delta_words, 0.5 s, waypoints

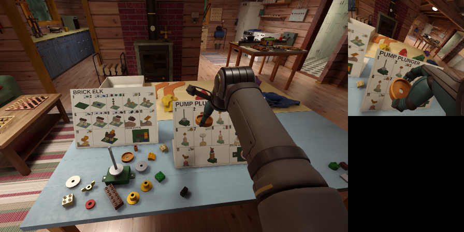R 103 290 415, -28 95 13, 43 0 90, 49, tips 13 8 104, 20 70 105, 5 70 106. Base. Head -5 34. Camera 1356, 0 56 83, 100 0 0

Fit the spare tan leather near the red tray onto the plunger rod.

R right 2 tipaway 0 close 15t499510500i500495499m500495499 B496516501 E501500
